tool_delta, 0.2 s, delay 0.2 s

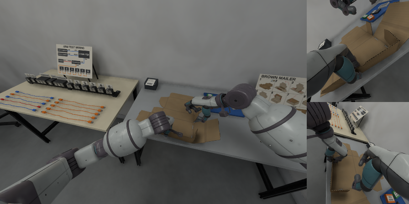R 232 478 420, -6 100 5, -64 -7 76, 21, tips 24 30 133, 25 87 135, 8 54 93. L 88 615 403, -1 100 -1, -37 -1 -93, 2, tips 21 -38 152, 29 -60 154, 6 -59 151. Base. Camera 655, 0 66 75, 100 0 0

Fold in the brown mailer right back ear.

R520493498502497534501t500500500m500500500 L499505479500500500531t500512501i501477501m500480503 B500500500
